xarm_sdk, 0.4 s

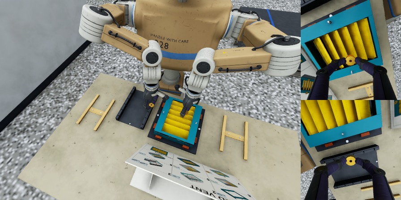R 322 -64 103, 0 0 -100, 89 -45 0, 19, tips 0 -18 146, 0 17 146. L 323 111 103, 0 0 -100, -89 45 0, 19, tips 0 17 146, 0 -18 146. Base. Camera 721 24 740, -55 -13 -82, -22 98 -1
right.set_servo_cartesian([322.3, -63.9, 103.5, 179.9, 0.2, 63.4])
right.set_gripper_position(126)
right.move_thumb(0.0, -18.0, 145.6)
right.move_index(0.0, 17.3, 145.7)
left.set_servo_cartesian([323.2, 110.9, 103.1, -179.9, -0.1, -116.9])
left.set_gripper_position(127)
left.move_thumb(0.0, 17.2, 145.9)
left.move_index(0.0, -18.3, 146.1)
base.move(0.0, 0.0, 0.0)

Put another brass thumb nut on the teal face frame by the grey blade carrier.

right.set_servo_cartesian([322.9, -63.2, 103.5, 179.9, 0.2, 63.4])
right.set_gripper_position(26)
right.move_thumb(0.0, -7.1, 141.7)
right.move_index(0.0, 1.0, 139.5)
left.set_servo_cartesian([323.5, 111.8, 103.0, -179.9, -0.1, -116.9])
left.set_gripper_position(27)
left.move_thumb(0.0, 5.8, 141.8)
left.move_index(0.0, -1.4, 140.0)
base.move(13.3, 92.2, -6.7)
